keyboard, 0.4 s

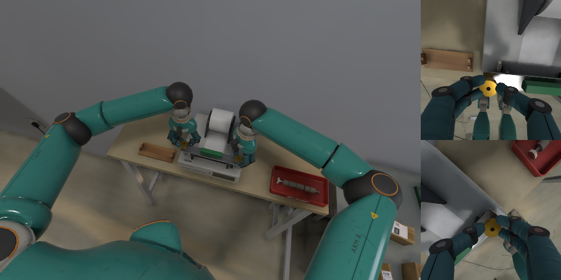R 126 663 366, 0 100 1, 50 1 -87, 16, tips 0 -17 145, 12 15 146, -12 18 147. L -64 661 419, 1 100 0, 98 -1 -21, 16, tips 0 15 145, 12 -16 146, -12 -18 146. Base. Camera 1586, 3 84 55, 100 -4 0

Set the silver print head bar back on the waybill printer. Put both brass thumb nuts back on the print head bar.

R> d1 f5 w3 x15 L> d1 f6 w1 x15
